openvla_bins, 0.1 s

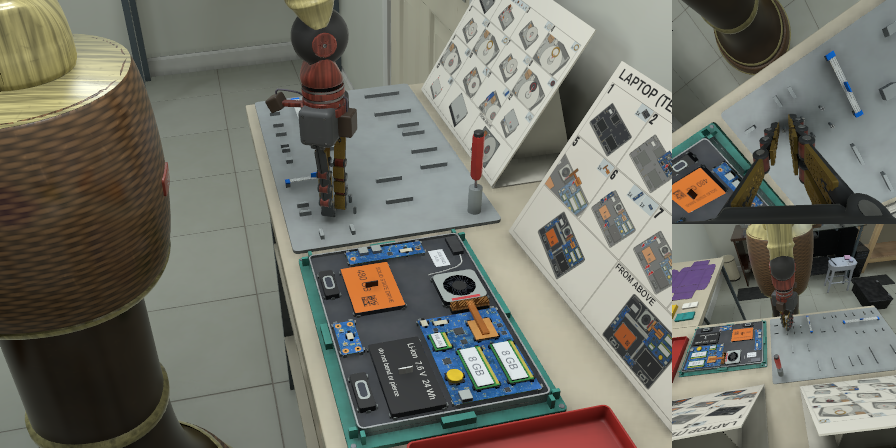R -9 -38 1219, 5 83 56, 32 -54 78, 15. Camera 1539, -5 -83 -56

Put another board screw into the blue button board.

128 128 128 128 128 128 0
